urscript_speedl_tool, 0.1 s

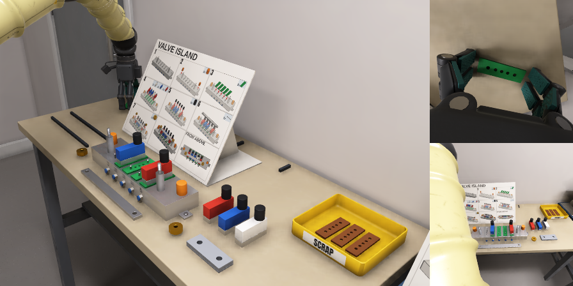R -301 559 1438, 0 100 0, 3 0 100, 94. Camera 570, 0 45 89, 100 0 0

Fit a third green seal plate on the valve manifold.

speedl(in_tool([0.000, 0.000, 0.000, 0.00, 0.00, 0.00]), a=5)
rq_move(131)
